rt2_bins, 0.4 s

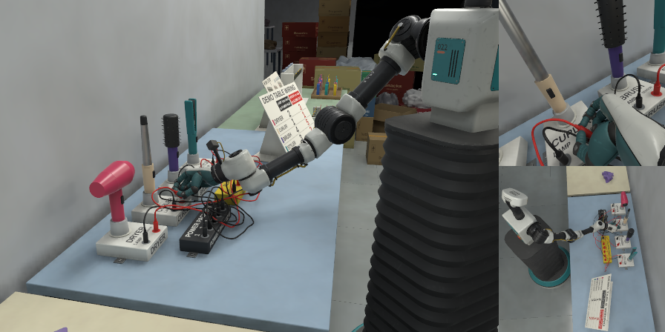R 687 -386 861, 80 6 -59, 9 -100 2, 1, tips 17 35 106, 19 56 108, 7 45 62, -11 43 56, -22 42 51. Base. Camera 1016 750 1379, -43 -84 -34, -89 45 0

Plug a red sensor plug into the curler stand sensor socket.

0 133 129 128 128 128 128 255 128 128 128 128 128 128 128 128 128 128 128 128 128 128 128 128 128 128
